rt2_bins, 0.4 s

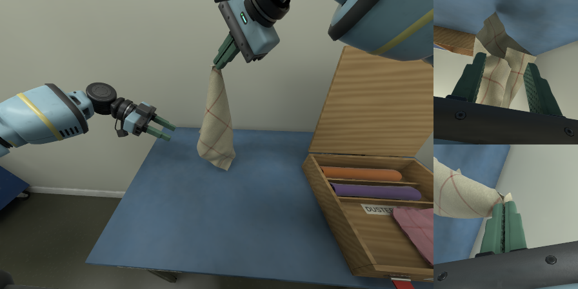R 584 31 369, 45 53 -72, 49 53 70, 2. L 586 201 152, 1 -85 -53, 100 1 0, 45. Base. Head 5 42. Camera 207 7 450, 74 6 -67, 9 -100 0

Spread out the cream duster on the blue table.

0 128 128 128 128 128 128 255 128 128 128 128 128 128 150 128 128 128 128 128
